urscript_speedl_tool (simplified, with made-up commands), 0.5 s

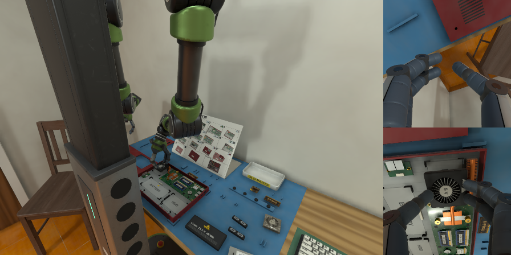R -171 587 817, 0 100 0, 66 0 75, 43, tips 0 -29 145, 12 31 146, -12 31 146. L -450 545 1136, 0 100 0, -95 0 -31, 15, tips 0 16 146, 12 -16 147, -12 -16 146. Base. Camera 652, 0 41 91, 100 0 0

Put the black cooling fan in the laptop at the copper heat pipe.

right: speedl(in_tool([0.002, -0.001, 0.016, 0.00, 0.00, 0.00]), a=5)
right: rq_move(198)
right: set_thumb([0.000, 0.000, 0.000])
right: set_index([0.000, 0.000, 0.000])
right: set_middle([0.000, 0.000, 0.000])
left: speedl(in_tool([0.000, 0.000, 0.000, 0.00, 0.00, 0.00]), a=5)
left: rq_move(225)
left: set_thumb([0.000, 0.000, 0.000])
left: set_index([0.000, 0.000, 0.000])
left: set_middle([0.000, 0.000, 0.000])
set_base([0.000, 0.000, 0.000])
